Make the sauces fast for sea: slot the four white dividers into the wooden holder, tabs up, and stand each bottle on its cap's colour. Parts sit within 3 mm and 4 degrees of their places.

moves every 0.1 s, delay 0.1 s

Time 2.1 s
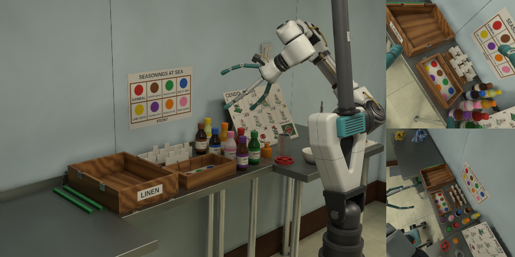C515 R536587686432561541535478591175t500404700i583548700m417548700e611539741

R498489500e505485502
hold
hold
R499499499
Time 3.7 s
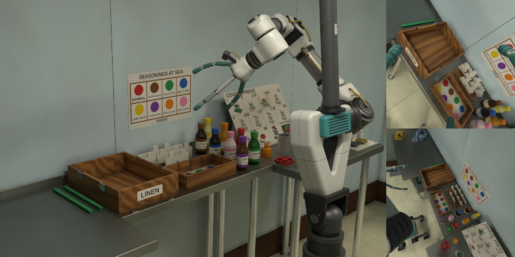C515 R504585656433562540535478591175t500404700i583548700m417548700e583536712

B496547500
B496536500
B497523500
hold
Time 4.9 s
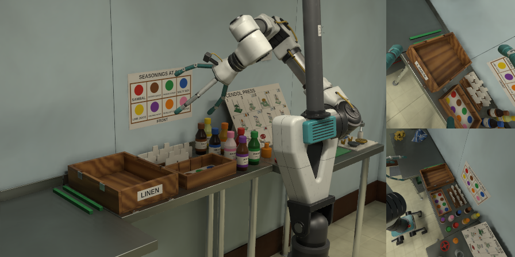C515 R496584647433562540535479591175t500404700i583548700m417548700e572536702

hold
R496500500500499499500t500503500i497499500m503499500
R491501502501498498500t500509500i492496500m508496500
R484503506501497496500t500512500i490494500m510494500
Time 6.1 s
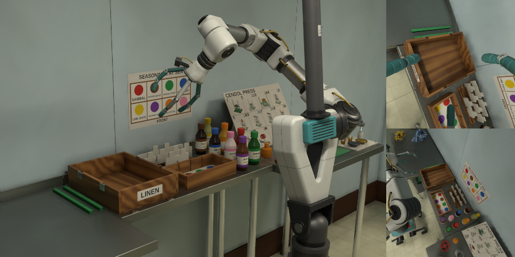C515 R471595665441576528508471595109t500440700i553531700m447531700e567550714

R455529551502485488500t500511500i490494500m510494500
R459532553502484489500t500511500i490494500m510494500
R463533555501485490500t500512500i490494500m510494500
R467535557501485490500t500512500i490494500m510494500
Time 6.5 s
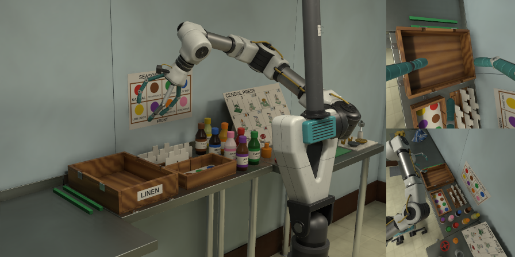C515 R460604680447582521491470595084t500452700i542524700m458524700e564562722

R471536558501485490500t500512500i490494500m510494500
R476538558501485491500t500512500i489494500m511494500
R479539559500485491500t500512500i489494500m511494500
R484541560500486492500t500513500i489494500m511494500
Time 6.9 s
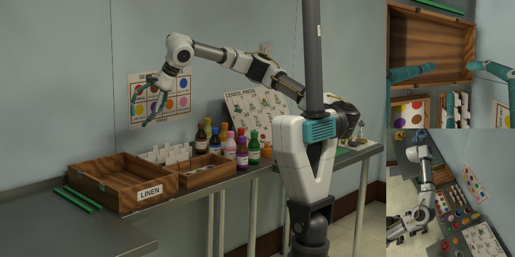C515 R452616698453587513472472592053t500468700i529517700m471517700e564574727

R487542560500486492500t500512500i489494500m511494500
R491543560500486492500t500504499i495497499m505497499
R495543559500486493500t500509497i488493496m512493496
R499543558499487493500t500501500i497498500m503498500
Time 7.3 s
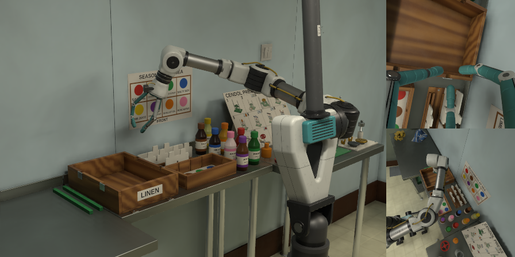C515 R450630717460591505456476587029t500479699i518511699m482511699e564584731

R502543557499487494500t500506499i493496499m507496499
R504541554499488494500t500498502i503502502m497502502
R506539549499489495500
R507535543499490496500t500497501
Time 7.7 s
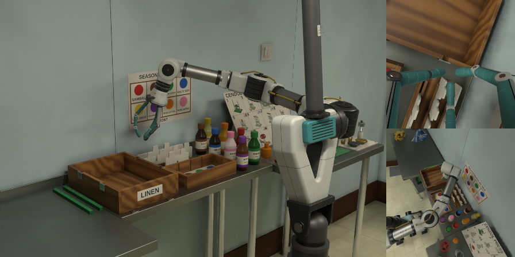C515 R452645736466594498442481579025t500481700i517510699m484510699e564593733

R508531537500492496500
R508525531500493497500
R507520524500495497500
R506515518500496498500
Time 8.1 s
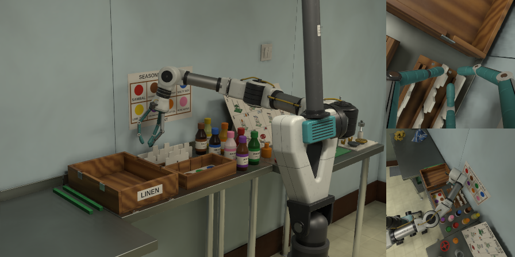C515 R454653747470595494436484575026t500480700i517510699m483510699e563597734

R505511513500497499500
R503507507
hold
R501500500
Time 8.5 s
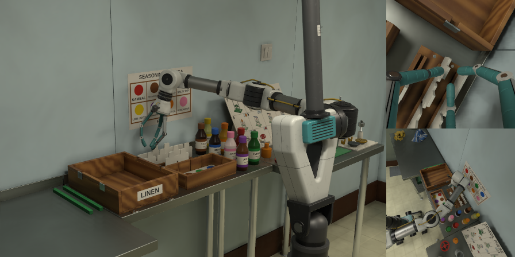C515 R455656749471595493434485573026t500480700i517510699m483510699e563599734

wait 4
R500498497
R500497496
hold
hold
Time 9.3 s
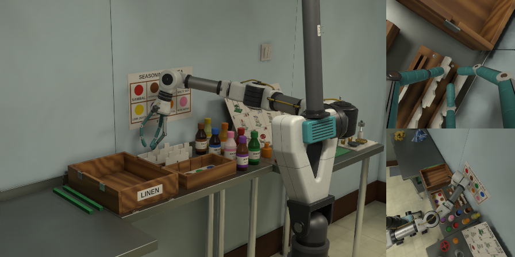C515 R455656749471595494434484573027t500480700i517510699m483510699e564599734

hold
R501503499
R501507499500499499500
R501514499
R500518499
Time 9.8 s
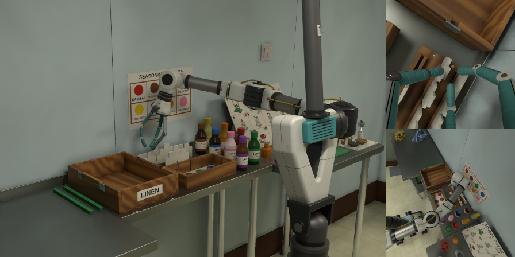C515 R456657749471595494434485573027t500480700i517510699m483510699e563600734

R500520498
R500519498
R501516498
R501512499
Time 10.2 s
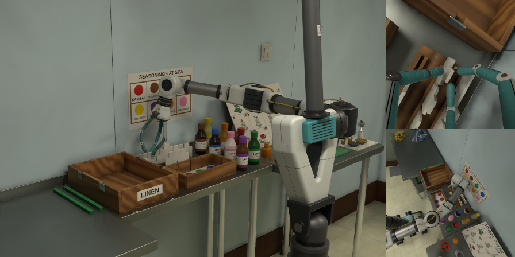C515 R456664749472596493433485573027t500480700i517510699m483510699e563603734

R501507499
hold
hold
hold
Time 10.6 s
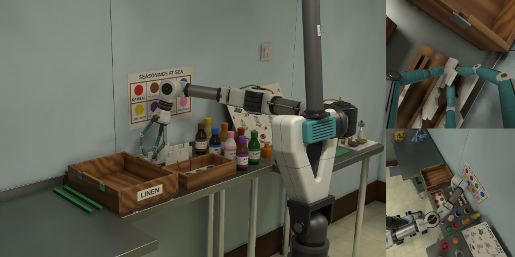C515 R456666749472596493433485573027t500480700i517510699m483510699e564604734

R500499498t500504501i494497500m506497500
Rt500506500
Rt500507500i495497500m505497500
Rt500508499
Rt500508499
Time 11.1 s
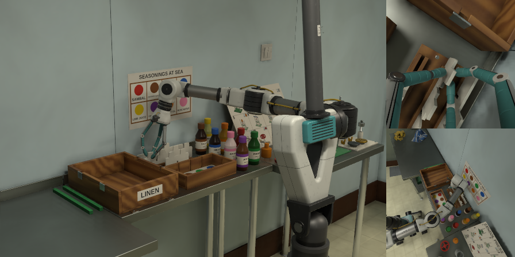C515 R456666749471596493433485573014t500487700i511507699m489507699e564604734

Rt500508498
Rt500509498
Rt500510497i500497500m500499500
Rt500511497i500495500m500497500
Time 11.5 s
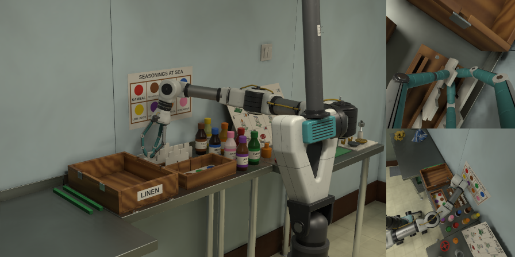C515 R456666749472596493433485573011t500493699i511509700m489508700e564604734

Rt500512495i500492499m500495499
Ri500490498m500493499
Rt500512495i499489497m500491498
hold
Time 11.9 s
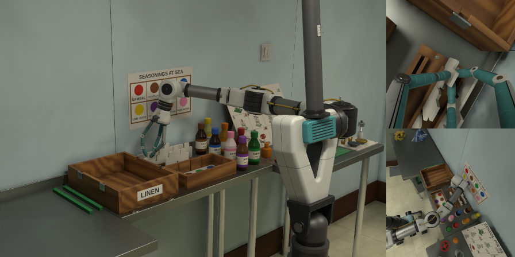C515 R456666749472596493433485573010t500494699i511509700m488508700e564604734

hold
R501493498
R501486498
R501475498
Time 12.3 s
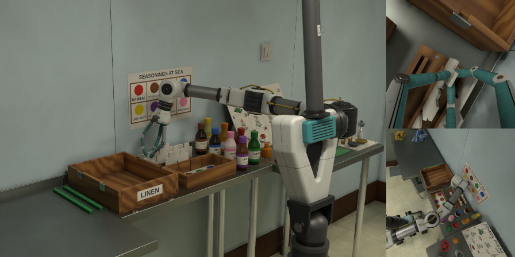C515 R456665749471596493433485573010t500494699i511508699m488508699e564604734

R501467498500501500500
R502459497500502500500
R504454496500505500500t500508498i500497500m501498500
R508454493500509500500t500509498i500496501m501497500
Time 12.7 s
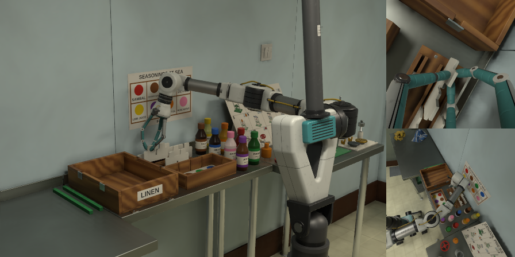C515 R456654749471596494435485574010t500494699i511508699m488508700e564598734

R511458490500514500500t500510497i500494501m501496500
R515466487500518499500t500512495i500491500m501493499
R518475485500522499500i499489498m501490498
R519483484500524499500i498489497m502489497
